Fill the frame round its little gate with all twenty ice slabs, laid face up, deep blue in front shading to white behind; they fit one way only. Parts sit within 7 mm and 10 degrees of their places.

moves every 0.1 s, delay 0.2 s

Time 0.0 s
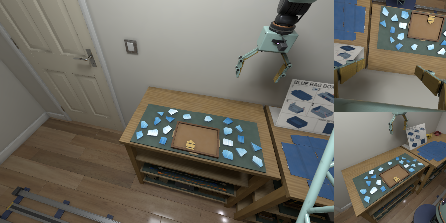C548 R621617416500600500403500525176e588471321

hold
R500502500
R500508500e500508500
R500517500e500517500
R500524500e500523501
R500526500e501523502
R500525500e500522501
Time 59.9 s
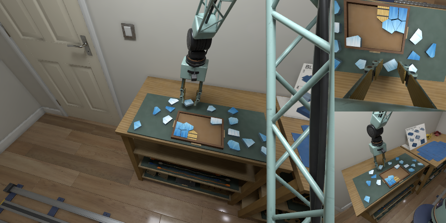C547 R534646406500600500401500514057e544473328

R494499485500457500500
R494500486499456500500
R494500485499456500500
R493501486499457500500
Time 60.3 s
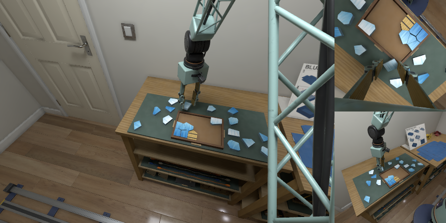C548 R531646399500600501417500444057e542471324

R493502485500457500500
R493504485500457500500
R494504485499456500500
R494504485499456500500
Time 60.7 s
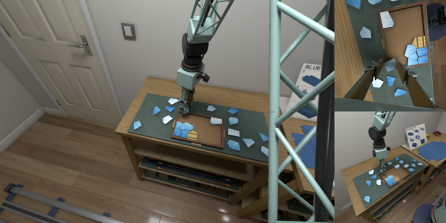C548 R528647393500600501467501406057e540469322

R494504486499457500500
R494503486499460501500
R494502488499464501500
R496501491500473501500
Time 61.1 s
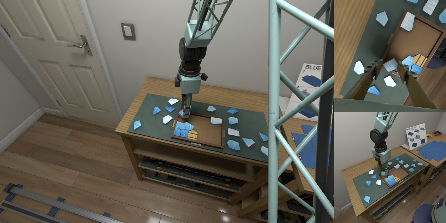C548 R526649387500600500521500402057e538468320

R497501494500483500500
R499502497499491500500
R500503499
R501503500
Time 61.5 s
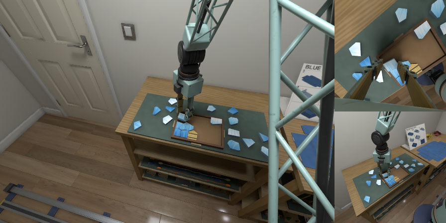C548 R524650384500600500555500416057e537467319

R500501500
R500500500501500500500
hold
R500500500
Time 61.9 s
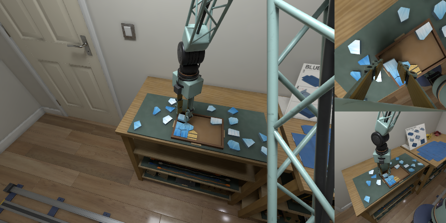C548 R524650384500600499555500417057e537468319

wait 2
R500501500
R500503500
R500508500
R500510500
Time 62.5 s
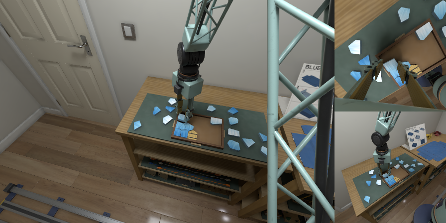C548 R524651384500600500555500417057e537468320

R499509500
R498504499
hold
hold
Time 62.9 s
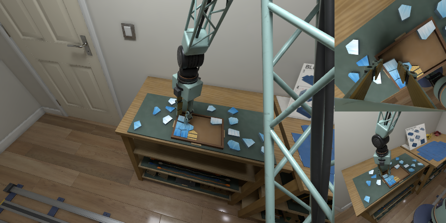C548 R524654384500600500555500417057e537470322

hold
R499500500500500500510
R499500500500500500505
hold
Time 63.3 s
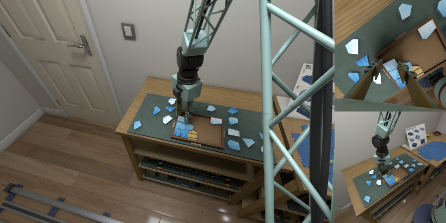C548 R524654383500600500555500417057e536470322

hold
hold
hold
hold
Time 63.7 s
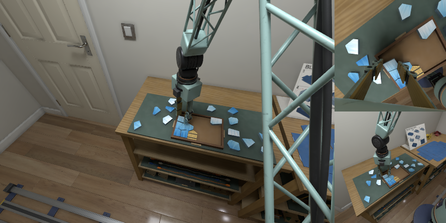C548 R523654383500600500555500417063e536470322

hold
R501496500
R501488500
R505483498500502500490
R514482495500505500500
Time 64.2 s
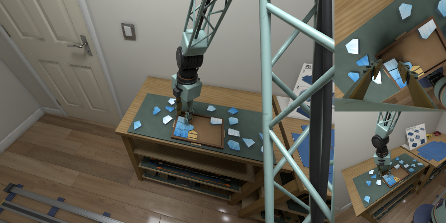C548 R524653383500600500555500417063e537469320

R531488490500512500500
R550494484500519500500
R563499479500524500500
R568500478499526500500
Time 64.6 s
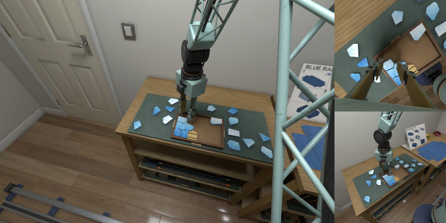C548 R533647380500600501545501411053e545464315

R569501477499526499500
R570505478499527498500
R566506478499525498500
R559505480499523498500
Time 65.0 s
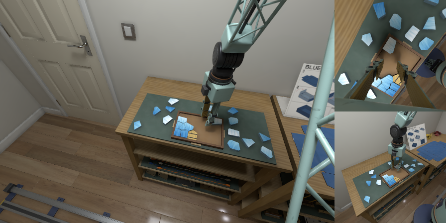C548 R561647371498600501509501400053e562461311

R546504484499518497500
R531503490498512497500
R517501495498506497500
R507500499499502497500
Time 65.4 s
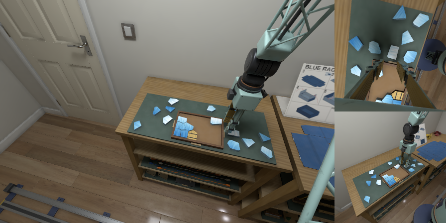C548 R583650364497600501479501402053e574461308

hold
R499500500
hold
hold
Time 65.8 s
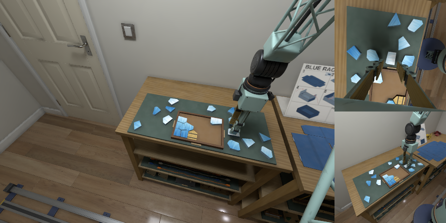C548 R586650363499600500475500403053e574461308

hold
hold
R500510500
R500519500
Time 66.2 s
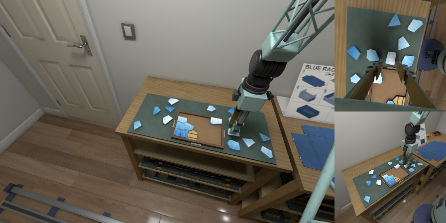C548 R586649363500600500475500403053e574461308

R500521501
R500515500
R500507500
R500503500
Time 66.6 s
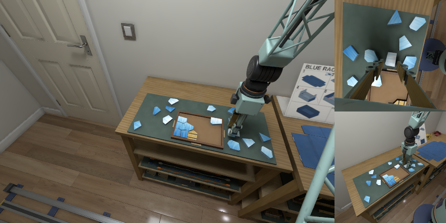C548 R586657363500600500475500403053e575465315

hold
R500500500500500500483
hold
hold
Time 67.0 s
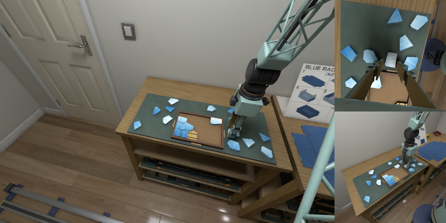C548 R586657363500600500475500403053e575465315

hold
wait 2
R500500500500500500493
R500500500500500500504
hold
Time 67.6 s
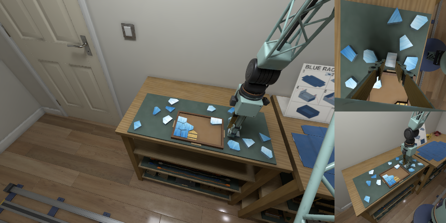C548 R586657363500600500475500403041e575465315

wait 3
R500489500
R499477500500501500500
R495471501500507500500
R491477505500515500500
R485487509499526500500
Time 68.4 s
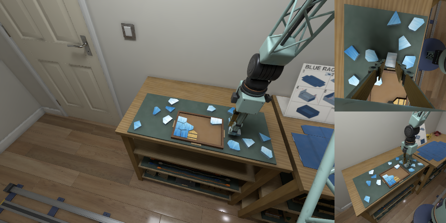C547 R585650363500600501472501404041e573461309

R480495511499533500500
R477501512500537500500
R477501511501537501500
R477500510501537501500
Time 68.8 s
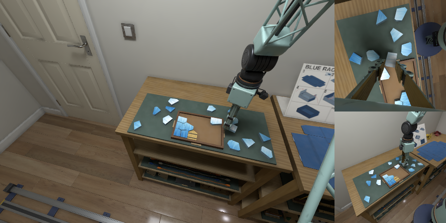C548 R577646367501600499433500426041e568460308

R477499510501536501500
R478500510500536501500
R478500511500537501500
R478500512501537501500
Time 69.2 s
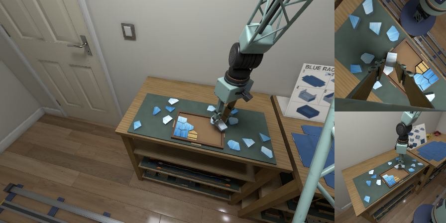C548 R568646371501600500404501471041e562461311

R477500511501537501500
R478501510501537501500
R478502511501537501500
R477502511501537501500
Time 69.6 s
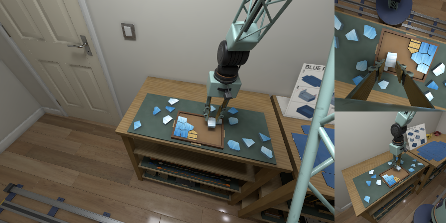C548 R559647376501600500403501525041e557462313

R476502511500538501500
R477502511500538501500
R477503512501538501500
R477504511501538501500
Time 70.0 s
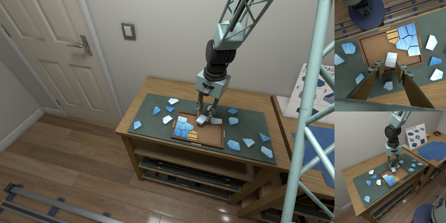C548 R549647381501600499431501572041e551464316

R477503511501538501500
R477503511501538501500
R477503511501538501500
R478502512501537501500
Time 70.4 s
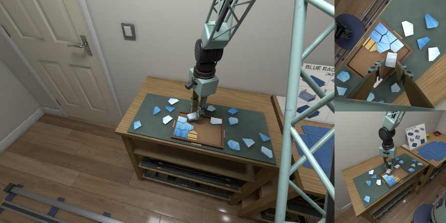C548 R539649385501600499480501598041e546467319

R482501509501529501500
R489500505501518501500
R495501502501509501500
R498503501500503501500
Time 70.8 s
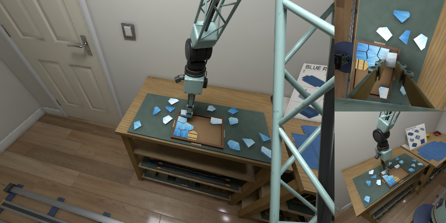C548 R532650389501600500522500598041e542469321

R500503500500500501500
R500501500
hold
hold
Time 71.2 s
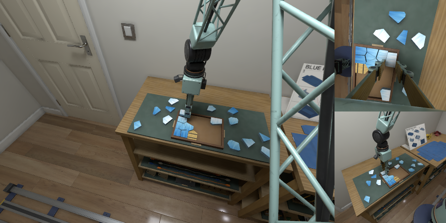C548 R531650389500600500525500597041e542469322

hold
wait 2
R506501498
R512503497
R510502497
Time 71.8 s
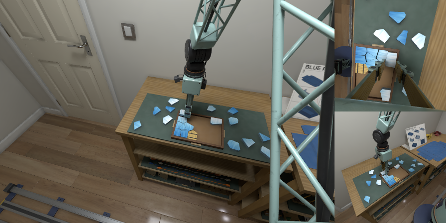C548 R532651389500600500524500597041e542469322

R504502499
R500505499
R499510500
R495508501
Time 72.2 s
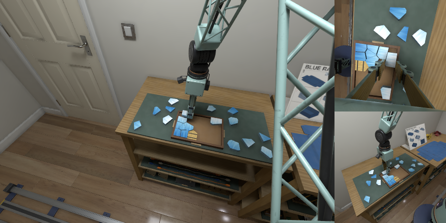C548 R535653388500600500524500597041e544470323

R491504503
R491501503
R493501503
hold
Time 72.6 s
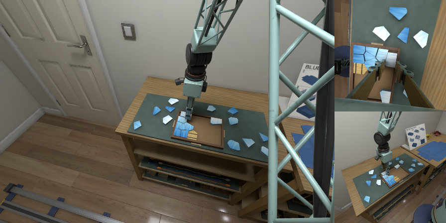C548 R532654389500600500524500597041e542471325

R498500501
hold
hold
R500500500500500500510
R500500500500500500505
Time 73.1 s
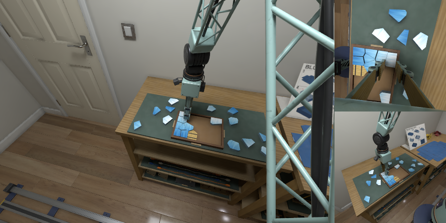C548 R531654390500600500525500597041e541472325

hold
hold
R500496500
R500488500
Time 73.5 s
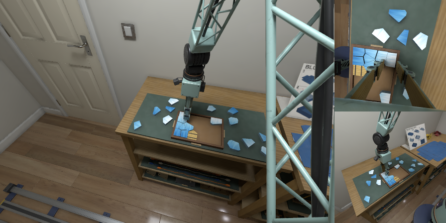C548 R531654390500600500525500597046e541472325

R505483497500499500516
R514483492500496500500
R528487483500491500500
R545493472500485500500
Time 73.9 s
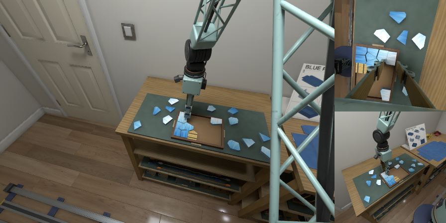C548 R533649388500600500522500598059e543468320

R557499465499481500500
R562501461499479499500
R562501461499479499500
R563501461499479498500
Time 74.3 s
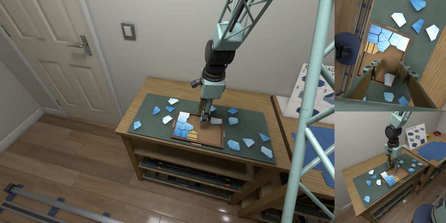C548 R555647375499600501497499600062e556462312

R563503461499479498500
R563505460498479498500
R559505463498480497500
R553505467498482497500
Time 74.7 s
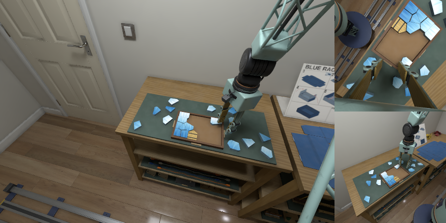C547 R581648359498600502466498594062e572458305

R541502473499486497500
R529502482498491497500
R515501491498495497500
R506500497
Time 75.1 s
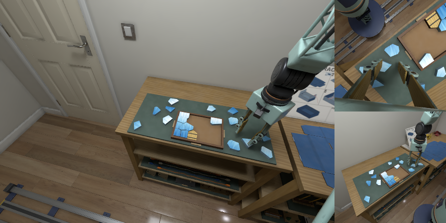C548 R599649347498600502447497585062e583458300

R501500500
hold
hold
hold
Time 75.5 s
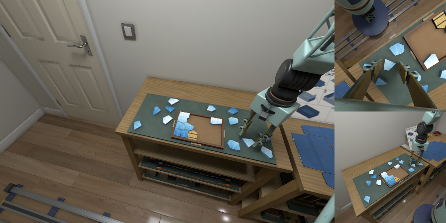C548 R600650346500600500446499584062e584458300

hold
hold
R500509500
R500518500
